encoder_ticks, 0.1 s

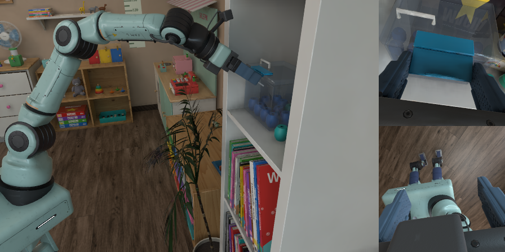R joints -66 -1 -36 78 -21 108 24, 285 -173 166, 0 0 -100, 0 -100 0, 94. L joints 24 13 17 69 118 -49 50, 519 504 139, 58 58 -57, 71 -71 1, 79. Torso joints 337. Camera 784 -187 359, -49 74 -45, 84 54 -3
1302,2040,1641,2935,1809,3274,2316,94,2319,2199,2244,2834,3393,1496,2618,79,337

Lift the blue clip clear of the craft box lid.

1302,2040,1641,2934,1809,3274,2315,94,2319,2201,2245,2830,3397,1489,2609,56,337
